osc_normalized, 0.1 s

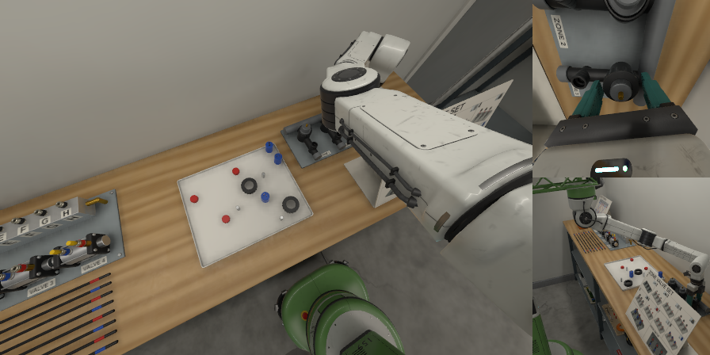R 784 -386 66, 0 0 -100, 98 17 0, 68. Base. Head -28 68. Camera 493 168 629, 33 -18 -93, -47 -88 0

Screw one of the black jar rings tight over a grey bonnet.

[0.003, -0.003, -0.001, 0.000, 0.000, 0.000, -0.34, 0.000, 0.000, 0.000, 0.000, 0.000]
